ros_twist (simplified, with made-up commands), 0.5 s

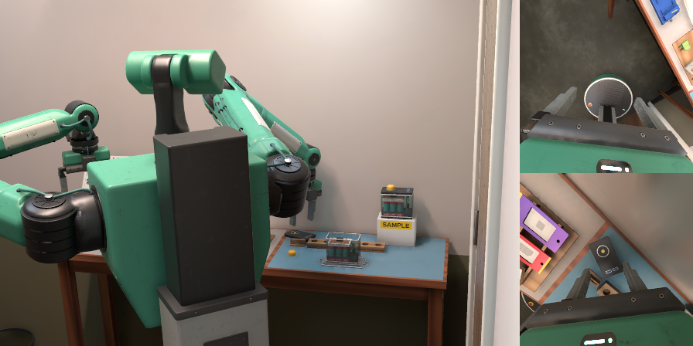R 560 -540 64, 10 4 -99, 22 -97 -2, 62. L 463 108 280, 0 0 -100, 0 -100 0, 110. Camera -1248 378 806, 88 -38 -28, -41 -91 -5

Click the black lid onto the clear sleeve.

right_twist: {linear: {x: 0.016, y: 0.001, z: -0.059}, angular: {x: -0.03, y: -0.07, z: 0.46}}
right_gripper: {position: 0.062}
left_twist: {linear: {x: 0.000, y: 0.000, z: 0.000}, angular: {x: 0.00, y: 0.00, z: 0.00}}
left_gripper: {position: 0.110}
